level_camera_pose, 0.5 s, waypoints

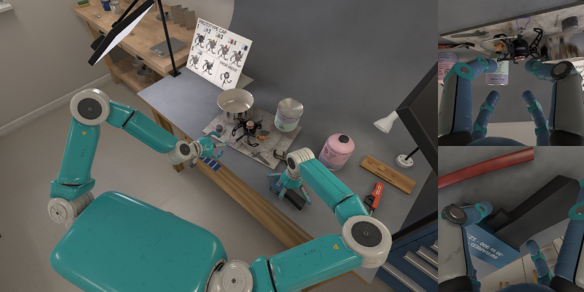R 237 848 425, -1 100 1, -67 0 -75, 65, tips 0 -39 123, 95 0 109, 0 39 123, -91 0 113. L -31 736 578, 62 54 57, -78 53 34, 50, tips 0 32 123, 32 0 123, 0 -32 123, -31 0 123. Base. Camera 1737, -4 79 61, 100 5 0
R559712356499600501433500425065t500500500i500500500m500500500r500500500 L492684394562554557422553534050t500500500i500500500m500500500r500500500 B500500500

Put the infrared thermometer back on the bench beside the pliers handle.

R558697353499600501433500425064i501500499r496500496
